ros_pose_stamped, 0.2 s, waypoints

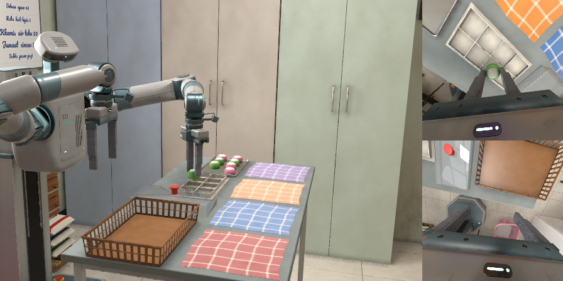R 403 -334 201, 0 0 -100, 0 -100 0, 128. L 592 55 75, 0 0 -100, 72 -69 0, 44. Base. Camera 1005 -1646 569, -20 96 -21, 98 20 2
right_pose: {position: {x: 0.4030, y: -0.3338, z: 0.2012}, orientation: {x: -1.000, y: 0.000, z: 0.001, w: 0.001}}
right_gripper: {position: 0.1280}
left_pose: {position: {x: 0.5924, y: 0.0545, z: 0.0748}, orientation: {x: -0.919, y: -0.393, z: 0.001, w: 0.002}}
left_gripper: {position: 0.0442}
base: {forward: 0.0000, left: 0.0000, turn_left: 0.000}

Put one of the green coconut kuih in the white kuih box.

right_pose: {position: {x: 0.4027, y: -0.3329, z: 0.2015}, orientation: {x: -1.000, y: 0.000, z: 0.001, w: 0.000}}
left_pose: {position: {x: 0.5857, y: 0.0109, z: 0.0719}, orientation: {x: -0.931, y: -0.365, z: -0.002, w: -0.001}}
left_gripper: {position: 0.0430}
